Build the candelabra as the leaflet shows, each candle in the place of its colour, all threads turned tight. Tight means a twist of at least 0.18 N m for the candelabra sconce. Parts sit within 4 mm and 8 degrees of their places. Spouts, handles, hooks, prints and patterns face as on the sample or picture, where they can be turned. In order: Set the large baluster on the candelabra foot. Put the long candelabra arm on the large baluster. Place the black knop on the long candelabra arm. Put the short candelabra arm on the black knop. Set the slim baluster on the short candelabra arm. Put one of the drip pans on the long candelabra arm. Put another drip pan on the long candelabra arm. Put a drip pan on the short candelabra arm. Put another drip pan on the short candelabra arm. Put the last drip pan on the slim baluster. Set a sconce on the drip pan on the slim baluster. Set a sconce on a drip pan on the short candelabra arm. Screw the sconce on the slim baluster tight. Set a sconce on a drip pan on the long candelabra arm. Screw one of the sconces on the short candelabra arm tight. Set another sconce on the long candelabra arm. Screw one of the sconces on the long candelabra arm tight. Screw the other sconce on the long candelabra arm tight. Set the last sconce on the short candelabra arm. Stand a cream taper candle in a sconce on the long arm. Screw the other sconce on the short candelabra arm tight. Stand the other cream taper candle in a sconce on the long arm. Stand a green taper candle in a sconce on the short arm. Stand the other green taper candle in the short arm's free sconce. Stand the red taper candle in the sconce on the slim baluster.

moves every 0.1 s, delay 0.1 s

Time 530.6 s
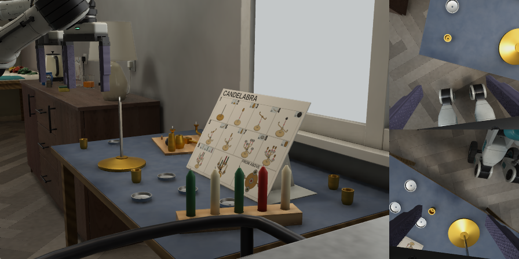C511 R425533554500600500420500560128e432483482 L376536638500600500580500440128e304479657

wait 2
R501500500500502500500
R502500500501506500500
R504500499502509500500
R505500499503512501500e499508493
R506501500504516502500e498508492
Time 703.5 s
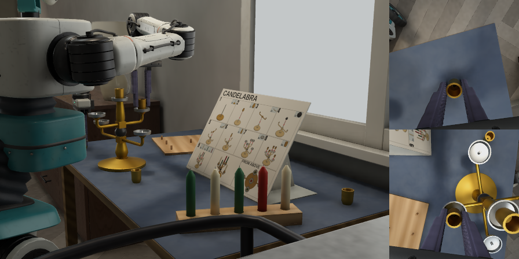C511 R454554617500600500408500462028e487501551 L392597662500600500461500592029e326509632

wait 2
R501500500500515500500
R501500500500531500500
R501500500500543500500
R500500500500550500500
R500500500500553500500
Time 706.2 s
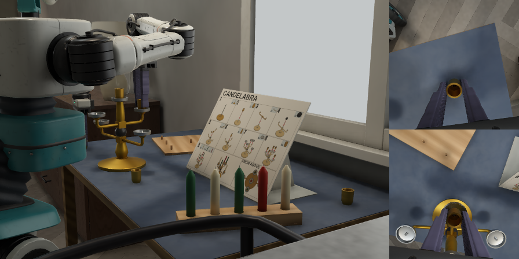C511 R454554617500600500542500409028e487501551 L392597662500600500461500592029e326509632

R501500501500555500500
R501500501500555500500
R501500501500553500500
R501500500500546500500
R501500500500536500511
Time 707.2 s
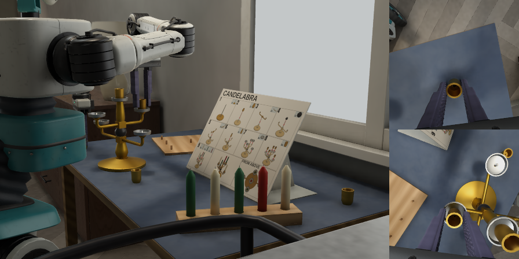C511 R454554617500600500435500424039e487500550 L392597662500600500461500592029e326509632

R499501501500448500500
R500501500500446500500
R500500500500446500500
R500500500500446500500
R500500500500445500500
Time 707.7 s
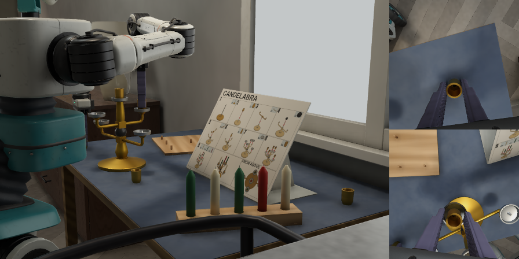C511 R454554617500600500529500404039e487500551 L392597662500600500461500592029e326509632

R500500500501445500500
R500500501501446500500
R500501501500446499500
R500501500500446499500
R500500500500446500500
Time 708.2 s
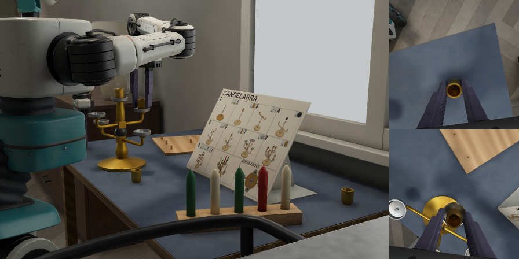C511 R454554617500600500597500477039e487501551 L392597662500600500461500592029e326509632

R500500500500445500500
R500500500500445500500
R500500500500446500500
R501500501500446500500
R500500501500446500500
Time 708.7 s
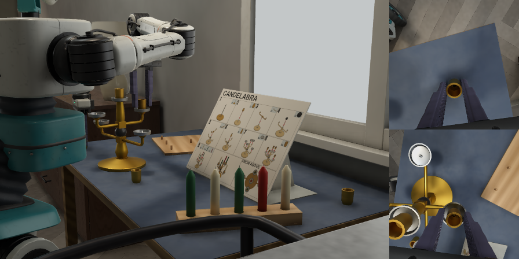C511 R454554617500600500569500573039e487501551 L392597662500600500461500592029e326509632

R500500500500446500500
R500500500500446499500
R500501500500451499500
R500500500500458500461
R500500500500473500500
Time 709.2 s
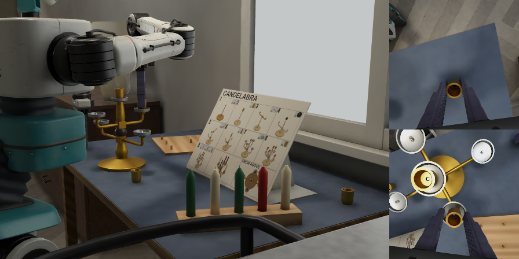C511 R454554617500600500478500598039e487501551 L392597662500600500461500592029e326509632

R500500501500488500500
hold
hold
R500500500500500500500
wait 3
R500500500500521500500
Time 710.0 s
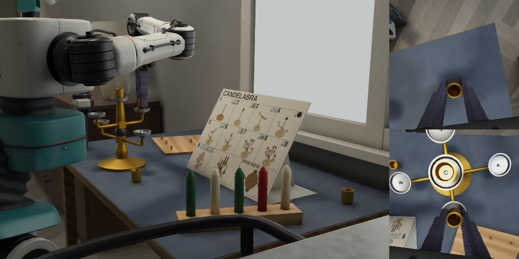C511 R454554617500600500461500592028e487501551 L392597662500600500461500592029e326509632

R500500500500543500500
R499500500500551501500
R499500500500553501500
R500500501500554500500
R500500501500552500500
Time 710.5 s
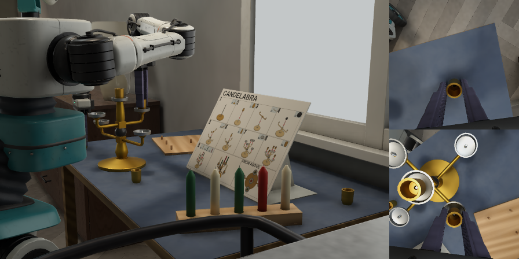C511 R454554617500600500541500591028e487500551 L392597662500600500461500592029e326509632

R500500501500540500500
R500500501500526500500
R500500501500519500500
R500500501500518500500
R500500501500518501500
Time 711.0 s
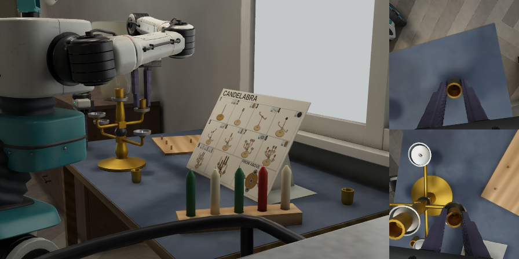C511 R454554616500600500586500551028e487500551 L392597662500600500461500592029e326509632

R500500501500520501500e500505501
R500500501500533500500
R500500501500547500500
R500500501500551500500
R500500502500549500500
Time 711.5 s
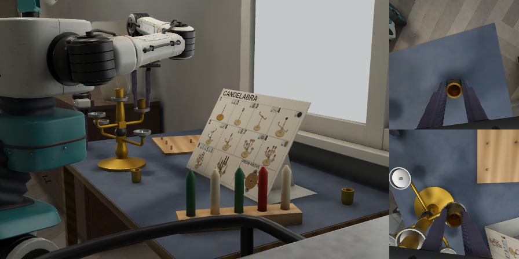C511 R454554616500600500599500490028e487501551 L392597662500600500461500592029e326509632

R501500501500540500500
R501500501500531500500
R501500501500527500500
R501500501500527500500
R501500501500526500500
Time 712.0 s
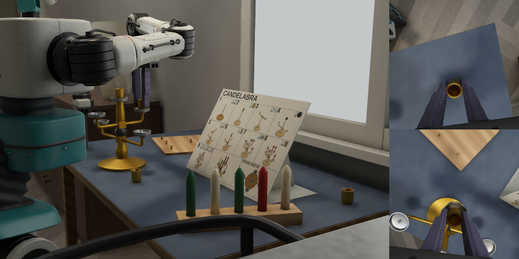C511 R454554616500600500571500430028e487501551 L392597662500600500461500592029e326509632

R501500501500526500500
R501500501500526500500
R501500501500526500500
R501500501500526500500
R501500501501526500500
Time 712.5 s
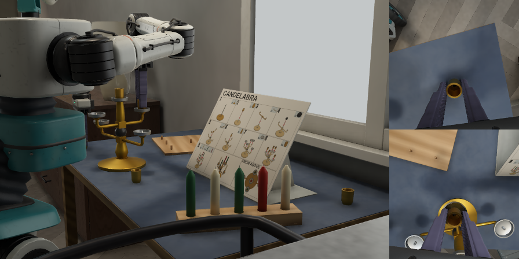C511 R454554617500600500529500404028e486500551 L392597662500600500461500592029e326509632

R501500501501526500500
R501500501500526500500
R501500501500526500500
R501500500500526500500
R501500500500526500500
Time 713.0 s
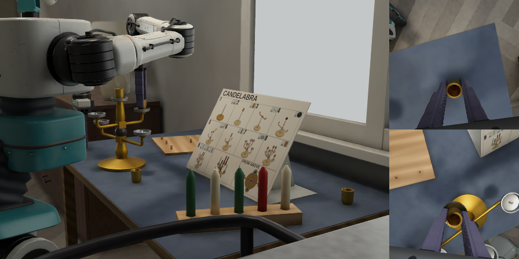C511 R454554617500600500479500402028e487500551 L392597662500600500461500592029e326509632

R501500500500526500500
R501500500500526500500
R501500500500524500500
R501500500500516500500
R500500500500500500500 L500500500
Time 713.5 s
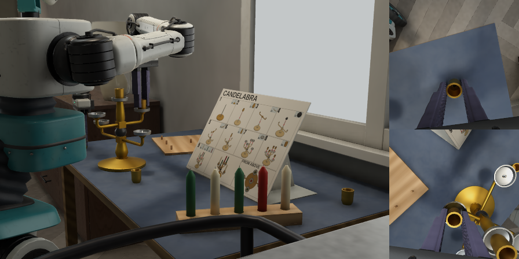C511 R454554617500600500439500421028e487499551 L392597662500600500461500592029e326509632

hold
hold
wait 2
R500500500500500500500
R500500500500504500500
R500500500500508500500
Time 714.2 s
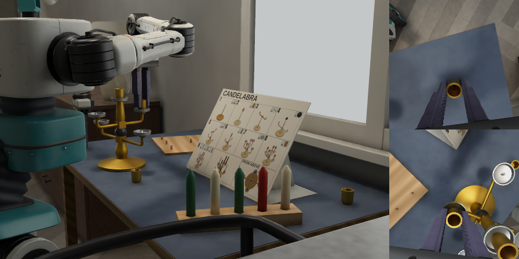C511 R454554617500600500440500420028e487499551 L392597662500600500461500592029e326509632

R500500500500507500500
R500500500500504500500
hold
hold
R500500500500502500516
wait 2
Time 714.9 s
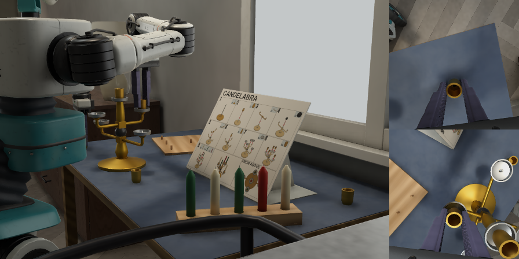C511 R454554617500600500435500424028e487499551 L392597662500600500461500592029e326509632

hold
hold
hold
R500493500 L500495500
R500481500 L501486499
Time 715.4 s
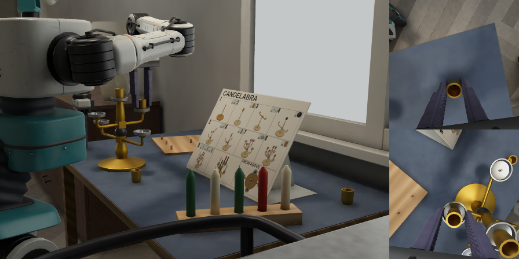C511 R454553617500600500434500425044e486499551 L392596662500600500461500592029e325509632

R503470502 L503479497500495500500
R510464504500499500500e492473498 L504476494500487500500
R520463502499498499500e493468494 L507475490500479500500
R530462497499495499500e497469491 L510475486500472500500
R538465490499493498500e504472486 L512476485500468500500
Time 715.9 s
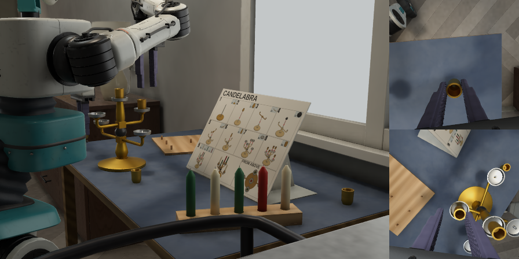C511 R462534617501600499437500422044e483485548 L395583658500600500435500576029e325505632

R543470484499492498500e511477483 L512477485499466500500
R545477479498491497500e515481479 L512479484499465500500
R546482476498491497500e518485477 L512480484500465500500
R546487473498490497500e520487475 L511482484500465500500
R547490472498489497500e521490471 L511483485499465500500
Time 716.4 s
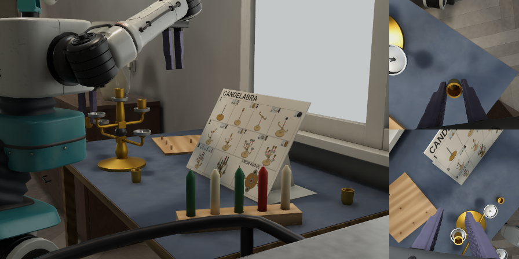C511 R487522606506600497452500413044e492475536 L401572649500600500402500520029e328500632

R546493471498489496500e521493470 L512483484499465500500
R546495470498489496500e518491469 L512484484500465501500
R546497469498489496500e518493468 L512484483500465500500
R545500468499488496500e520499468 L513484483500464500500
R545502468499487496500 L514485482500464500500
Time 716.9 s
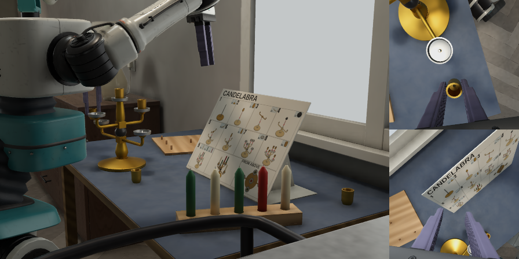C511 R513520589514599496472500404044e504472518 L408563640500600500411500454029e333494633

R545503469499487496500 L515485480499465500500
R544505468499488495500 L515485479499466500500
R543507468499488495500 L516487478500467500500e516485498
R543508468499487496500 L516492479500471500500
R543510467499487496500 L515498481499477500500
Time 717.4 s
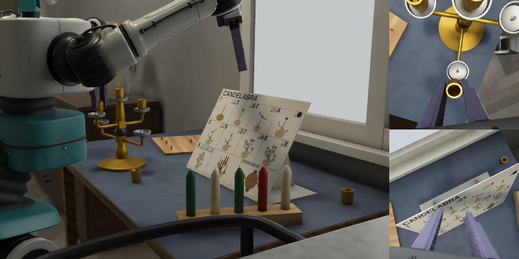C511 R537523571522598500497500400044e513476499 L417556629500600500455500411029e342488632

R542512467500487495500 L511504485499485500500
R541513468500487495500 L506509492500493500500
R540514468500488496500 L502510497
R540517468500488496500e504515466
R539520468501488496500e502517465
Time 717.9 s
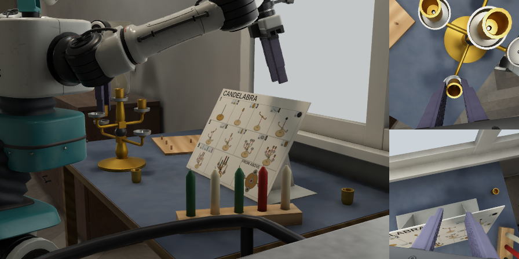C511 R560531553529596506521500402044e518485480 L420559625500600500468500405029e345488632

R537521468501488496500e502523468
R536523468501488496500e500524469
R535525469501489496500
R533528469501489496500
R531531470502489496500
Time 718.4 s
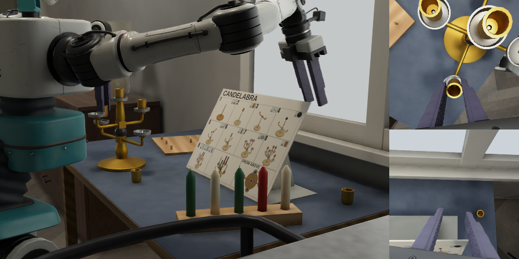C511 R580545535533593515543500410044e518497464 L420559625500600500468500405029e345488632

R528535471502490497500
R524537473501491497500
R520541475501491497500 L500500500
R516544477502492497500
R512545481502494498500
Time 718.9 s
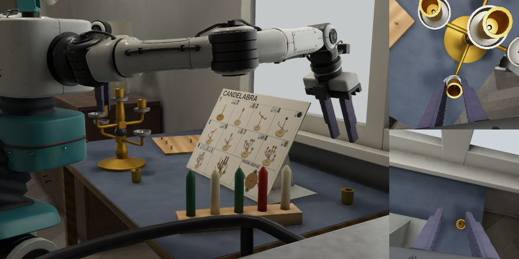C511 R593567521534591524558500418044e515507453 L420559625500600500468500405029e345488632

R506543486501496498500
R501536490500498499500
R499526494
R499515497
R499506499
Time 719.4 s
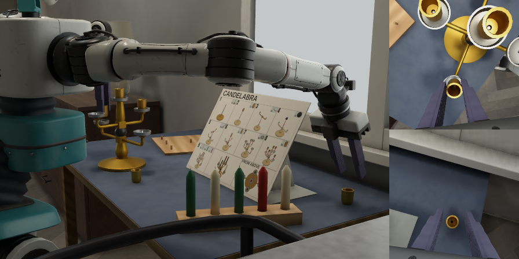C511 R594584516534590526561500421044e514510451 L420559625500600500468500405029e345488632

R500501500
hold
hold
L499500501
L498501502
L497502502
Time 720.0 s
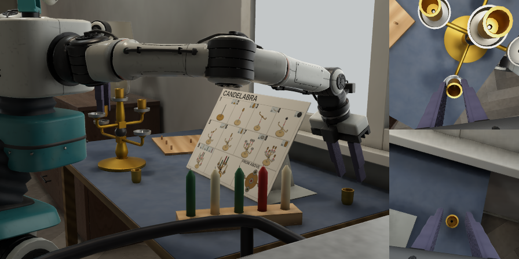C511 R594584516534590526561500421044e514510451 L420560625500600500468500405029e345488632

L496502502
L496502502
L497502502
L497503502
L498503501
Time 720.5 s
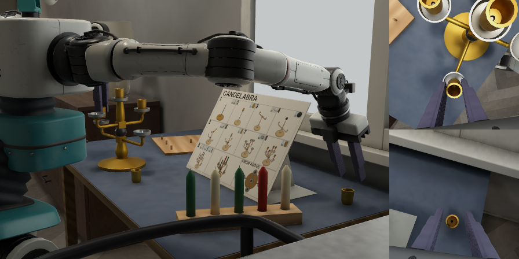C511 R594584516534590526561500421044e514510451 L418561626500600500468500405029e343489633

L499504501
L499504501
L499504500
L500504500
L500504500
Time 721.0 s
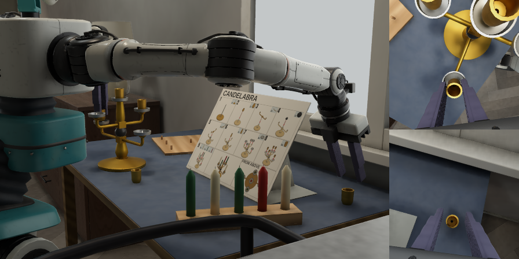C511 R594584516534590526561500421044e514510451 L417564626500600500468500405029e343490633

L500504500
L500503500
hold
L500501500
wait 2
R499506500 L500501500500514500500
R499513501 L500501500500529500500
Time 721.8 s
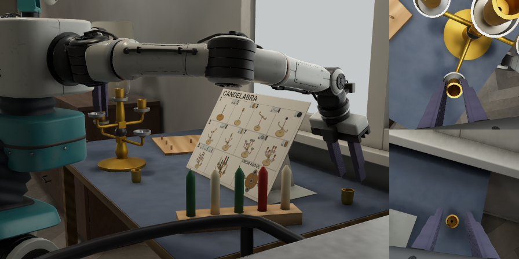C511 R594584516535590526561500421044e514510451 L417565626500600500465500406029e343491633

R499518501 L500501500500541500500
R500520500 L500501500500550500500e499503501
R500519500 L500501500500554500500
R500515501501499500460 L500501500500555500500
R500509501501500500460 L500501500500555500500
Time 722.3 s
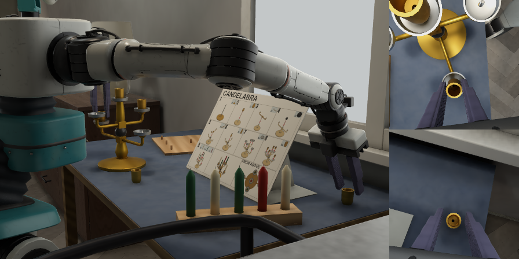C511 R594594516534590527561500421044e515511453 L417565626500600500406500467029e343494634

R500505500500500500460 L500501500500554500500e499504501
R500502500 L500501500500554499500
R500501500500500500460 L500501500500555500500
L500501500500555500500e500502500
Re501498500 L500501500500554500500
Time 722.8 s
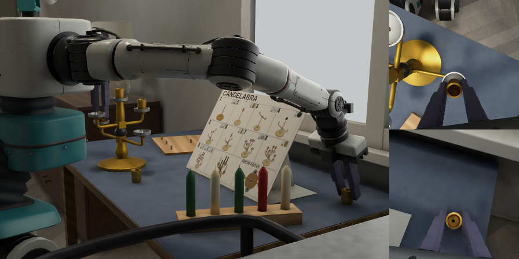C511 R594596516534590527561500421029e515511453 L417565626500600500424500565029e343496634

L500501500500554500500
L500501500500555500500
L500501500500555500500
L500501500500554500500
L500501500500554500500
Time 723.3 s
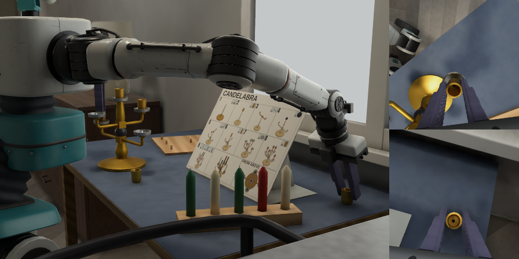C511 R594596516534590527561500421029e515510454 L417565626500600500518500598029e342498635

L500501500500555500500
L500501500500555500500e499502500
L500501500500554500500
L500501500500554500500
L500501500500554500500
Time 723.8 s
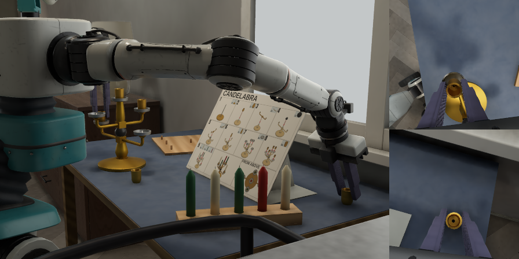C511 R594596516534590527561500421029e515511453 L417565626500600500594500535029e342500635

L500501500500555500500e501501500
L500501500500555500500
L500501500500554500500
L500501500500554500500
L500501500500555500500
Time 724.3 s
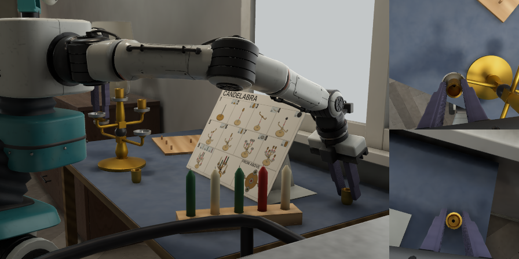C511 R594596516534590527561500421029e515511453 L417565626500600500577500436029e343502635

L500501500500553500500e501500500
L500501500500545500500
L500502500500535500510
L500502500500522500500
hold
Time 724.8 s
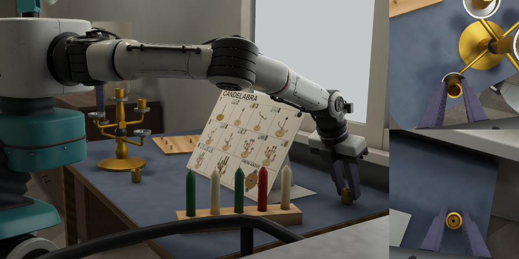C511 R594596516534590527561500421029e515511454 L417565626500600500505500400029e343503635

L500501500500489500500
L500500500500471500500
L500499500500457500500
L500500500500449500500e499494499
Re501498500 L500500500500447500500
